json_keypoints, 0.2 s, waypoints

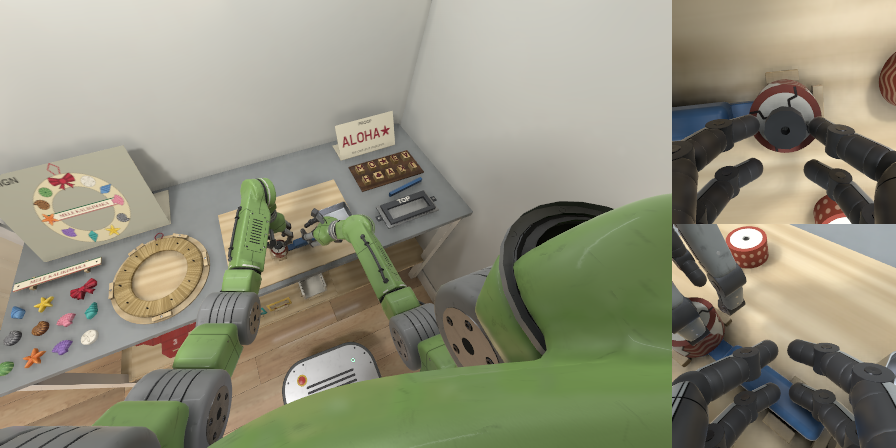R 545 -79 62, 55 47 -69, 65 -76 0, 6, tips 18 -11 147, 18 11 146, -18 11 147, -18 -11 147. L 548 33 63, 0 0 -100, 7 100 0, 35, tips 18 25 147, 18 -26 147, -18 -24 146, -18 24 146. Base. Camera 97 -23 828, 50 -17 -85, -33 -94 0
{"right": {"points": [479.0, -135.7, 144.2, 536.7, -69.0, 61.8, 553.7, -88.7, 61.8], "thumb": [18.4, -11.4, 146.6], "index": [18.4, 10.7, 146.2], "middle": [-18.4, 11.1, 146.5], "ring": [-18.4, -10.9, 146.6]}, "left": {"points": [548.1, 32.8, 183.1, 549.9, 60.6, 63.1, 545.8, 5.8, 63.0], "thumb": [18.0, 25.1, 146.9], "index": [18.4, -25.9, 146.6], "middle": [-18.4, -23.7, 146.4], "ring": [-18.4, 23.8, 146.2]}, "base": [0.0, 0.0, 0.000]}

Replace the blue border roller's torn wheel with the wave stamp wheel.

{"right": {"points": [477.8, -135.0, 139.7, 535.1, -68.2, 57.0, 552.2, -88.0, 57.0], "thumb": [18.4, -11.2, 146.6], "index": [18.4, 11.0, 146.3], "middle": [-18.4, 11.3, 147.5], "ring": [-18.4, -12.2, 147.6]}, "left": {"points": [545.1, 24.2, 183.4, 559.9, 47.1, 63.4, 529.8, 2.2, 63.3], "thumb": [18.0, 24.7, 146.9], "index": [18.4, -25.8, 146.7], "middle": [-18.4, -24.6, 146.5], "ring": [-18.4, 23.9, 146.1]}}
